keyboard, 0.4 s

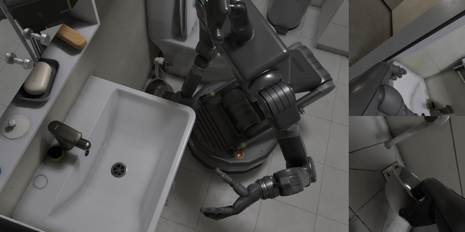R 20 1694 921, 21 89 41, -97 16 16, 0, tips 17 39 124, 21 54 125, 6 50 125, -12 48 121, -27 53 110. L 129 941 224, -93 2 37, 36 -23 90, 96, tips 15 12 123, 21 -106 124, 4 -106 125, -13 -107 122, -28 -104 102. Camera 1838, 2 90 44, 100 -2 0

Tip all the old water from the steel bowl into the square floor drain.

R> a3 r2 l2
